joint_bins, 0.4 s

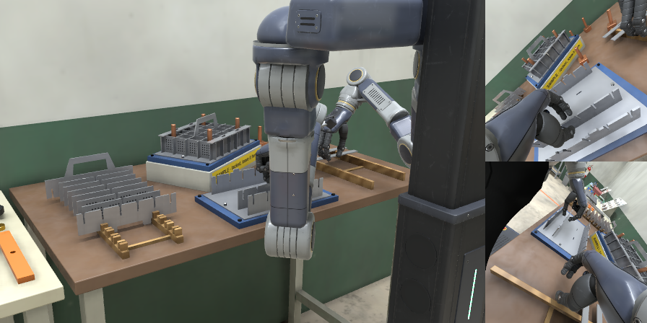R joints 43 41 -30 79 62 -115 -82, 457 -274 76, -1 0 -100, 1 100 0, 32, tips 15 23 125, 23 70 125, 6 70 125, -10 40 67, -22 39 60. L joints -55 9 7 116 -30 -95 38, 376 0 67, 4 0 -100, -100 -1 -4, 19, tips 15 -30 124, 23 -64 126, 6 -64 125, -10 -40 65, -21 -39 60. Torso joints 611. Base. Camera -590 766 505, 79 -54 -30, -56 -83 0

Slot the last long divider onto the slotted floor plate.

128 128 128 128 128 128 128 86 128 128 128 128 128 128 128 128 128 128 128 128 128 128 128 146 144 137 154 136 102 88 50 128 128 128 128 128 128 128 128 128 128 128 128 128 128 128 128 128 128 128
